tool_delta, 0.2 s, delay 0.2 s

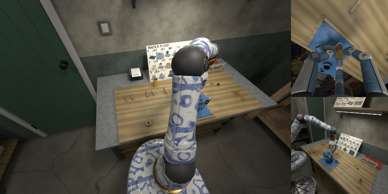R 315 537 527, 0 100 0, 91 0 42, 19, tips 0 -17 146, 17 10 146, -14 8 146. Base. Camera 704, 0 77 64, 100 0 0

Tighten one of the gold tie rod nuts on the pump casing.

R502498499499501604485t500511495i485493493m514492493 B500500500
